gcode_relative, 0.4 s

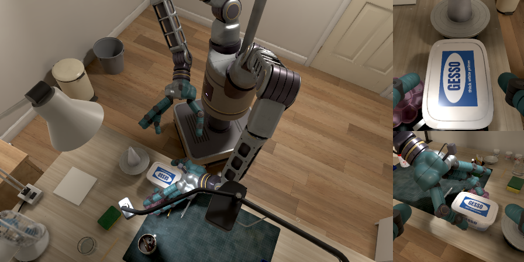R 467 371 989, 31 87 -38, 94 -33 0, 159, tips 0 -95 232, 37 164 206, 0 92 235, -37 161 210. L 564 516 820, 56 -53 -64, -71 -70 -4, 132, tips 0 82 232, 37 -164 207, 0 -79 235, -37 -164 207. Camera 659 936 2017, -23 -45 -86, -94 32 8

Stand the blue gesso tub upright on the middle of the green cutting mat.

T1 G91 G1 X0.1 Y-0.1 Z0.0 A0.0 B0.0 C0.0 S159.7
T2 G91 G1 X4.8 Y-4.1 Z-11.5
